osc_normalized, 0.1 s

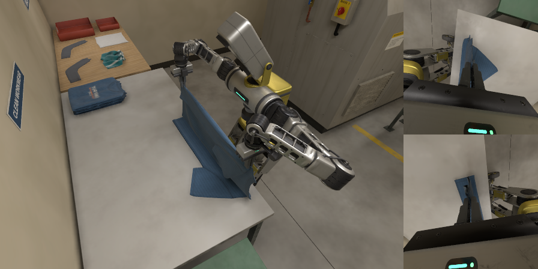R 266 -333 252, 0 0 -100, -100 0 0, 5. L 265 296 252, 0 0 -100, 100 -1 0, 4. Base. Camera 670 699 973, -31 -63 -71, -89 46 -1

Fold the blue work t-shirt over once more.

[0.018, 0.002, -0.007, 0.000, 0.000, 0.000, 0.88, 0.019, 0.001, -0.006, 0.000, 0.000, 0.000, 0.89, 0.000, 0.000, 0.000]
